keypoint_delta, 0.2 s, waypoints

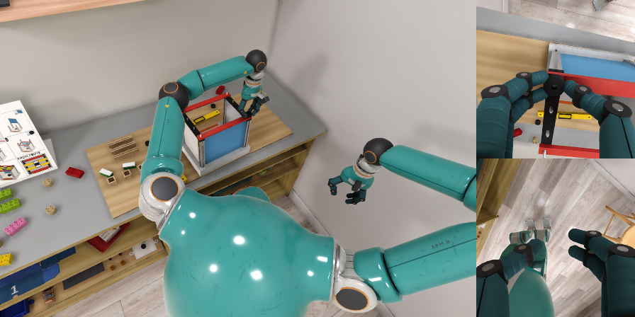R 399 736 432, 0 100 3, 93 1 -38, 31, tips 0 -25 145, 12 23 147, -12 23 147. L 101 740 798, 0 100 0, -77 0 -63, 17, tips 0 18 145, 12 -17 146, -12 -16 146. Base. Camera 1001, 6 79 61, 100 -8 0

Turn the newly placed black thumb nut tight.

R500500500504500498496500502t500501500i500499500m500499499 L500497499506500490495500512t500502500i500497500m500497500
